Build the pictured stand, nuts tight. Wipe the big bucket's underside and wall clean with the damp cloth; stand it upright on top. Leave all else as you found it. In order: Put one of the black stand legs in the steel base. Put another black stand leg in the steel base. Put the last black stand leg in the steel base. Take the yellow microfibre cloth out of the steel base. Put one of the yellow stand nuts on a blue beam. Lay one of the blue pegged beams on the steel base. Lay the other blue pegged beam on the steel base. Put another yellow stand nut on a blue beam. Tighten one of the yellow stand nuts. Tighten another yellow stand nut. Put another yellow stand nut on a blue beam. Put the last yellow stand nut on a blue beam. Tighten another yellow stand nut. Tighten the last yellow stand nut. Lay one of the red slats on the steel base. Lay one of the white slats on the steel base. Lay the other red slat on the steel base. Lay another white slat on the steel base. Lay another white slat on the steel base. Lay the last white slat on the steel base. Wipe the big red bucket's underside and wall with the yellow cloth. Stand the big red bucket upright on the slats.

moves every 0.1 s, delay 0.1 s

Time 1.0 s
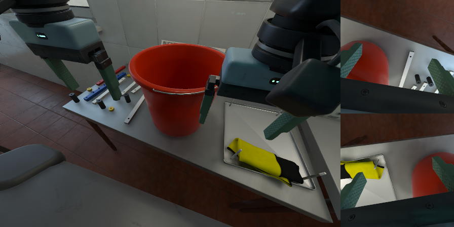C549 R529550281500600501405499530110e601509255 L454546301500600499404500529110e382514291 E517549

hold
R500497500e500506505 L500497500e502504504
R500489499e498513512 L500490499e504506511
R499481500501500500500e496512514 L500482499501500500500e506503513
R499476500e493506512 L500475500e508498512
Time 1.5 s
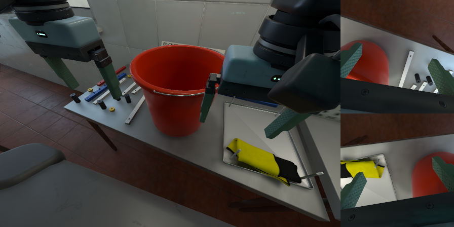C549 R529549281499600501405499530110e601515259 L455546301500600500404500529110e383518294 E517549

R500474499e492501509 L500474499e509495510
R500478500e493497506 L500478500e506493506
R500484500e495496503 L500483500500500500500e505492504
R500483500e494495503 L500483500e502489502
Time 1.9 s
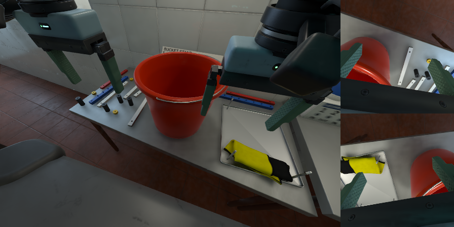C549 R530548284500600501405499530110e599524266 L456544304500600501404500529110e388525301 E517549

R500484500e494496502 L500485501e500485498
R500493501e496501501 L500493501499500500500e498488497
R500501501499500500500e498504501 L500501501
R500502501e499503501
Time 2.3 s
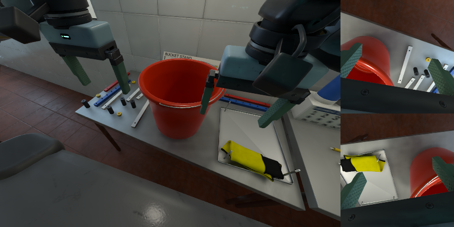C549 R531553289499600501405499530110e598533271 L457549309500600500404500529110e389530305 E517549

hold
R500498500 L500497499500500500500
hold
E492496
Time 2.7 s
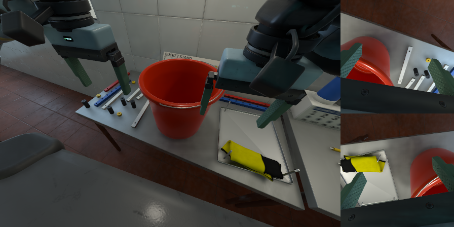C549 R532553289500600500405499530110e598534271 L457549309500600499404500529110e389530305 E517549

L500500501 E470485
E445473
E432466
E443471
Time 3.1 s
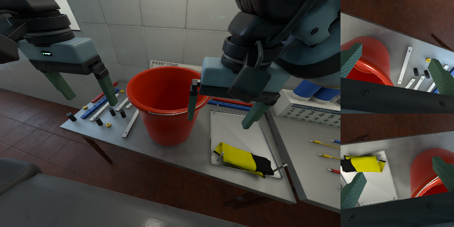C545 R523554292500600500401499516110e591535284 L446551302500600499401500515110e379531288 E509545

hold
hold
hold
hold
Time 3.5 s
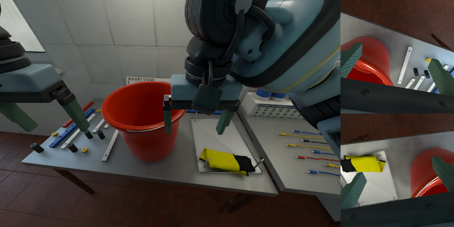C540 R513556295499600500400499501110e581537297 L435552292500600499400500500110e372533268 E500540

hold
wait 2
R494503508500502500460e498495500 L500500501506500500500e497495495
R487506517500504500460e495489499 L500499503512500500500e493490486
R485506518500504500460e494486499 L500499503515500500500e491488483
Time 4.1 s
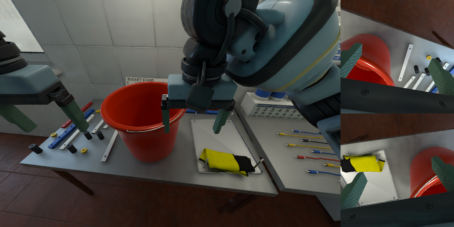C540 R510557297500600500400500503100e581536297 L435552292500600505400500500110e371532267 E500540

R488504515500503500460e496487498 L500499504515500500500
R494503510500502500473e498492499 L500499504514500500500e493496488
R498501504 L500499503512500500500
L500499501507500500500
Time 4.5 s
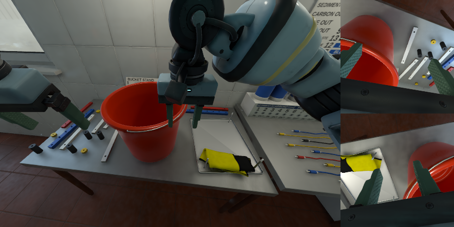C540 R506559303500600500400500507052e578531297 L435552294500596527400500499110e367529260 E500540

hold
hold
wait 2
B500502500
B500505500
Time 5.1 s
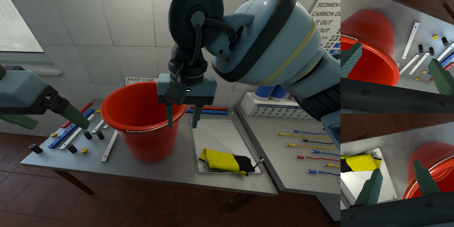C540 R506559303500600500400500507052e578531297 L435552294500595531400500500110e367529259 E500540

B501508501
B501510501
B501512501
B501515501
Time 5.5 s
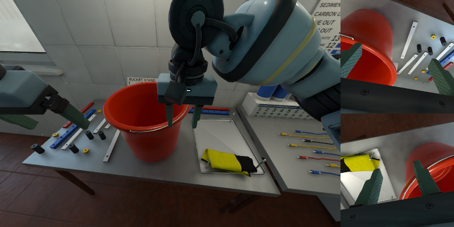C540 R506559303500600500400500507052e578531297 L435552294500595531400500499110e366529259 E500540

B501517501
B501519501
B501521501
B502524502
